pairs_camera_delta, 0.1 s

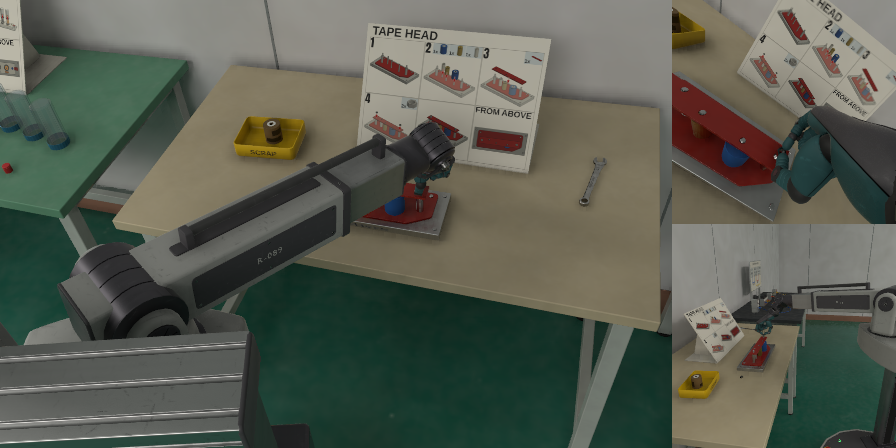R 181 -78 1409, -3 70 72, 30 -68 67, 0, tips 18 37 104, 19 57 104, 7 33 72, -8 29 65, -17 31 58. Base. Camera 1058, -10 -70 -71

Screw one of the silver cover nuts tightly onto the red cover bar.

position x=+0 y=+2 z=+2 rotation rx=-0.1 ry=+0.1 rz=+0.0 thumb thumb_x=+0 thumb_y=+3 thumb_z=-3 index index_x=+1 index_y=-4 index_z=-2 middle middle_x=+0 middle_y=+0 middle_z=+0 ring ring_x=+0 ring_y=+0 ring_z=-1 little little_x=+1 little_y=+0 little_z=+0 | base forward=+0 left=+0 turn_left=+0.0
